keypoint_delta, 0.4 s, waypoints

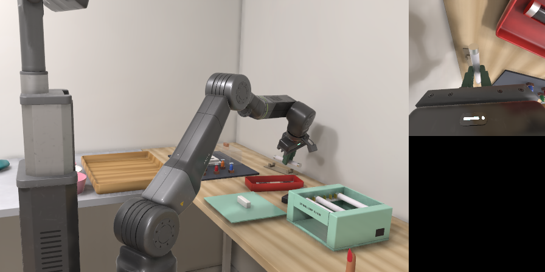R 326 414 1528, -5 85 53, -80 28 -53, 14. Base. Camera 480, 1 21 98, 100 -3 0

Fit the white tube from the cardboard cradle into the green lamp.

R523451345489508487511498504 B500500500
